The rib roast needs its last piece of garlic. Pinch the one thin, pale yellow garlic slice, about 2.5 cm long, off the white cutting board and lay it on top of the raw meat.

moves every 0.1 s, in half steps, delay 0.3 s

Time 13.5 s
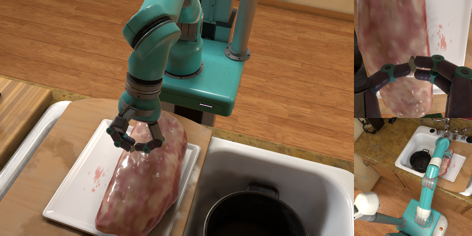C547 R487636356487597479405494532003t500490608i510508609m490507609e505593434

R500514494503500497500
hold
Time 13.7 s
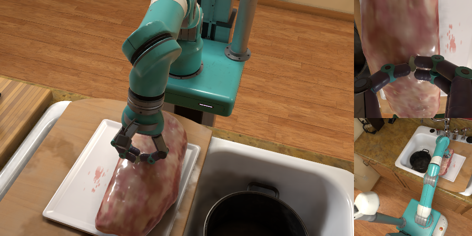C547 R489640353491598484405496532003t500490608i510508609m490507609e504600426

hold
hold
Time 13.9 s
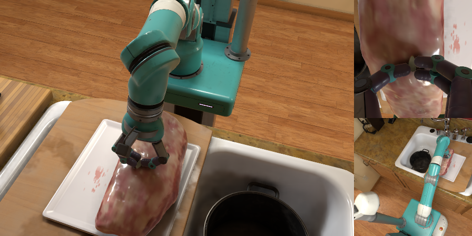C547 R489642353492599486405496532003t500490608i510508609m490507609e504605423

R500502500
Rt500502499i500499499m500499499
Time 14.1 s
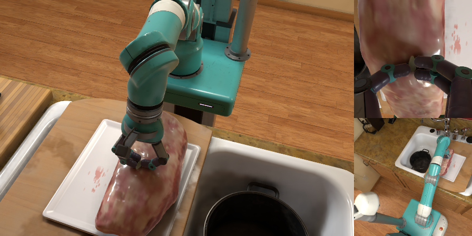C547 R489642353492599486405497532004t500490608i510508609m490507609e504606423

Rt500498500i500503500m500503500
Rt500496501i500505500m500506500
Rt500495501i500506500m500506500
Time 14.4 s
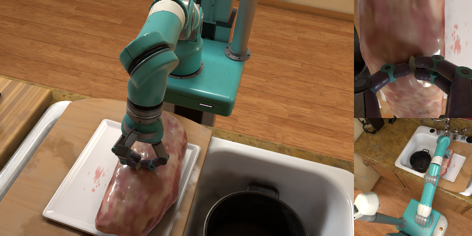C547 R489642353492599486405497532004t500490608i510508609m490507609e504606423

Rt500495501i500504500m500506500
Rt500495501m500503500
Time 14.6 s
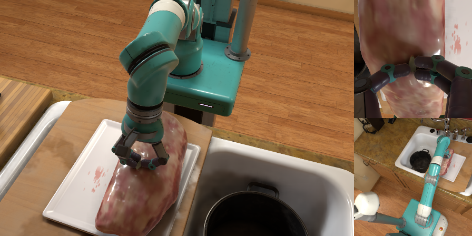C547 R489642353492599486405497532004t500490607i510509609m490508609e504606423

Rm500501500
R500500500t500496502
